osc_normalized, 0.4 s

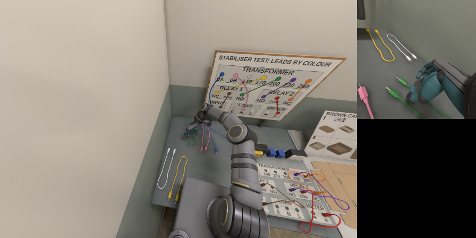R 455 207 57, -31 -15 -94, -41 91 0, 13, tips 14 21 91, 14 57 91, 6 36 62. Base. Camera 15 179 764, 62 17 -77, 26 -97 0

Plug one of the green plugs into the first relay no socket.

[-0.001, 0.009, -0.006, 0.000, 0.000, 0.000, 0.67, 0.000, 0.000, 0.000, 0.000, 0.000, 0.000, 0.000, 0.000, 0.000, 0.000, 0.000, 0.000]
